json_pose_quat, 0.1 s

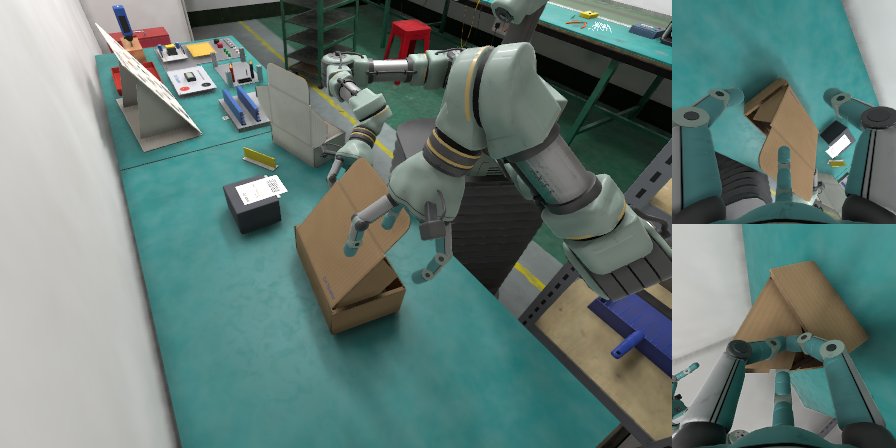R 443 232 124, 40 75 -53, -76 -5 -65, 1, tips 0 -3 143, 5 6 142, -14 6 149. L 402 499 283, 32 5 -94, 92 24 33, 99, tips 0 57 147, 50 -29 146, -50 -29 147. Base. Camera 511 802 655, -8 -69 -72, -100 8 3
{"right": {"position": [0.443, 0.232, 0.124], "rotation": [0.484, -0.723, 0.489, 0.053], "gripper": 0.001, "thumb": [0.000, -0.003, 0.143], "index": [0.005, 0.006, 0.142], "middle": [-0.014, 0.006, 0.149]}, "left": {"position": [0.402, 0.499, 0.283], "rotation": [0.114, 0.606, 0.778, 0.122], "gripper": 0.099, "thumb": [0.000, 0.057, 0.147], "index": [0.050, -0.029, 0.146], "middle": [-0.050, -0.029, 0.147]}, "base": [0.000, 0.000, 0.000]}

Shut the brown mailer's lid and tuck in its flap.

{"right": {"position": [0.442, 0.232, 0.122], "rotation": [0.481, -0.727, 0.486, 0.057], "gripper": 0.013, "thumb": [0.000, 0.012, 0.134], "index": [-0.010, -0.006, 0.130], "middle": [0.017, -0.010, 0.126]}, "left": {"position": [0.419, 0.432, 0.287], "rotation": [0.096, 0.609, 0.778, 0.119]}}
